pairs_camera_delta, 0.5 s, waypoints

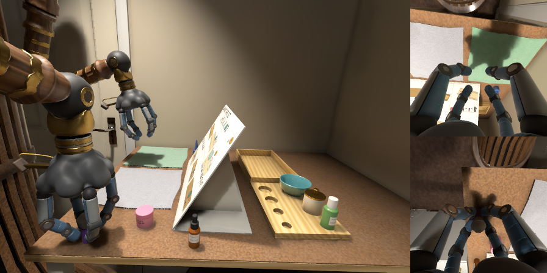R -258 199 427, -4 96 26, 69 -16 70, 23, tips 0 -22 179, 22 0 179, 0 21 179, -24 0 179. L -253 -14 810, 24 93 29, -76 -1 65, 52, tips 0 36 179, 36 0 179, 0 -36 179, -35 0 179. Base. Camera 349, 4 -96 -27

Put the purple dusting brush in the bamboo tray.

R: position x=+0 y=+0 z=+0 grip=-22 thumb thumb_x=+0 thumb_y=+18 thumb_z=-8 index index_x=-22 index_y=+0 index_z=-11 middle middle_x=+0 middle_y=-24 middle_z=-12 ring ring_x=+24 ring_y=+0 ring_z=-12 | L: position x=+0 y=+0 z=+0 grip=+1 thumb thumb_x=+0 thumb_y=+0 thumb_z=+0 index index_x=+0 index_y=+0 index_z=+0 middle middle_x=+0 middle_y=+0 middle_z=+0 ring ring_x=+0 ring_y=+0 ring_z=+0 | base forward=+0 left=+0 turn_left=+0.0
